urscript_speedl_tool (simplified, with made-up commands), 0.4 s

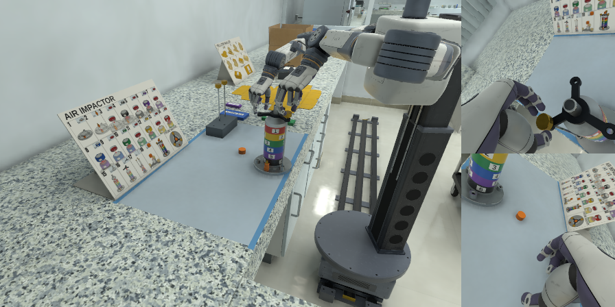R 132 453 1197, 0 100 0, -70 0 -71, 37, tips 15 11 125, 15 82 125, 6 44 74, -10 40 66, -21 39 60. L 182 325 858, 0 100 0, 84 0 55, 31, tips 15 -24 124, 24 -70 125, 6 -70 125, -10 -40 66, -21 -39 60. Base. Camera 567, 0 49 87, 100 0 0

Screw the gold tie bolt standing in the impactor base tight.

right: speedl(in_tool([0.000, 0.000, 0.000, 0.00, 0.00, 0.00]), a=5)
right: rq_move(157)
right: set_thumb([0.000, 0.000, 0.000])
right: set_index([0.000, 0.000, 0.000])
right: set_middle([0.000, 0.000, 0.000])
right: set_ring([0.000, 0.000, 0.000])
right: set_little([0.000, 0.000, 0.000])
left: speedl(in_tool([-0.003, 0.001, 0.021, 0.00, 0.00, 0.07]), a=5)
left: rq_move(203)
left: set_thumb([0.000, -0.015, 0.000])
left: set_index([0.000, 0.018, 0.000])
left: set_middle([0.000, 0.018, 0.000])
left: set_ring([0.000, 0.000, 0.000])
left: set_little([0.000, 0.000, 0.000])
set_base([0.000, 0.000, 0.000])
